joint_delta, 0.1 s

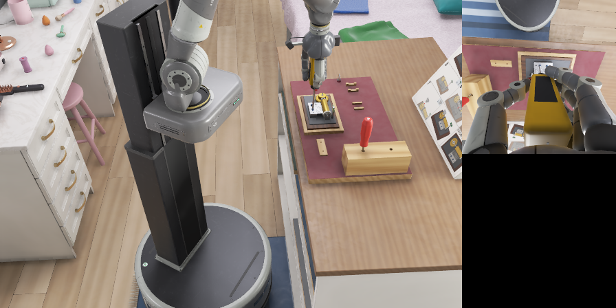R joints -21 15 33 123 -24 52 -76, 330 334 205, -1 2 -100, -52 85 2, 36, tips 0 -25 175, 30 19 175, 0 34 179, -30 20 177. Torso joints 832. Base. Camera 776 -868 1066, -41 61 -68, 86 51 -6

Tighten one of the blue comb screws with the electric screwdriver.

R497507498502496493508485t500512497i500500501m500476493r500498499
